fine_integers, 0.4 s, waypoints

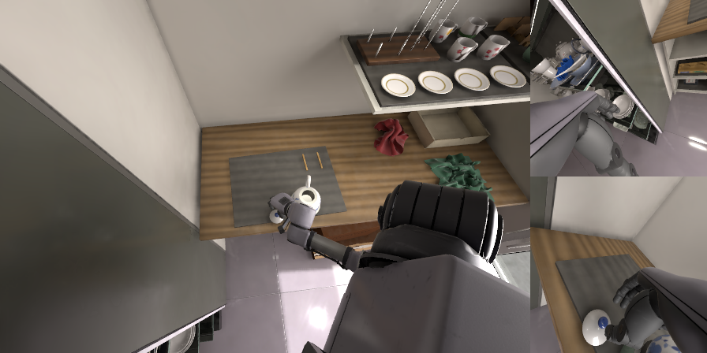R 289 -322 102, 0 0 -100, 92 -40 0, 36, tips 15 21 124, 23 72 125, 5 72 125, -11 40 66, -27 38 59. L 130 280 111, -9 0 -100, -100 0 9, 96, tips 15 12 123, 26 -105 124, 5 -106 125, -16 -106 122, -40 -102 103. Base. Head -60 63. Camera 192 -54 988, 23 -39 -89, -86 -51 0
28888,-32230,10176,-26260,-17216,-36,3619,1496,2104,12430,2272,7198,12540,500,7249,12509,-1129,4005,6644,-2704,3755,5922,12980,28045,11060,21748,-21774,-953,9600,1505,1202,12307,2592,-10546,12443,500,-10622,12529,-1612,-10634,12168,-3973,-10204,10317,0,0,0,-10396,11027

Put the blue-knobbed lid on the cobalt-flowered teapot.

28821,-32142,7141,-26269,-17201,-38,3598,1493,2215,12429,2268,7102,12539,500,7183,12558,-1131,4007,6670,-2702,3756,5913,12986,28047,11063,21748,-21774,-953,9600,1505,1197,12309,2592,-10543,12444,500,-10619,12530,-1612,-10633,12168,-3972,-10202,10318,-13,-13,-1,-10369,11026
